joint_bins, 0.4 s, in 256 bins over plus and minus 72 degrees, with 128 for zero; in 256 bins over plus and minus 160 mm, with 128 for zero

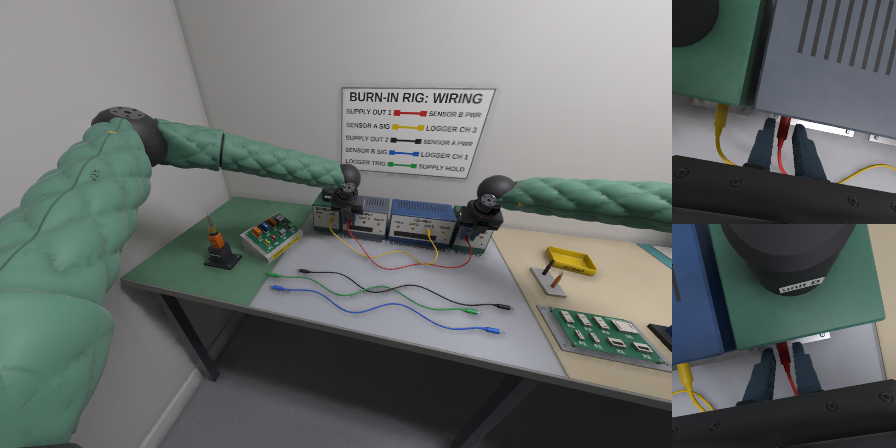R joints 105 47 -113 101 -100 64 -123, 870 -262 82, 34 0 -94, -1 -100 0, 21. L joints 108 36 -118 100 82 -62 66, 871 145 83, 34 0 -94, -1 -100 0, 21. Torso joints 563. Base. Camera 151 20 541, 82 20 -54, 24 -97 0

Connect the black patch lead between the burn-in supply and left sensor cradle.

131 130 128 132 127 131 136 49 131 130 128 132 127 125 136 49 128 128 128 128
